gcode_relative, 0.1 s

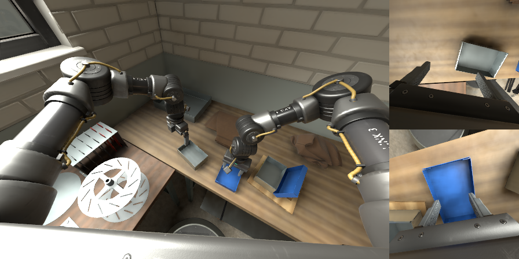R 413 -167 806, 0 0 -100, 45 89 0, 68. L 551 108 880, -1 0 -100, -70 -72 1, 109. Base. Head 3 49. Camera 128 4 1422, 66 3 -75, 5 -100 0

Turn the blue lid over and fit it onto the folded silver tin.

T1 G91 G1 X-0.6 Y0.6 Z-7.7
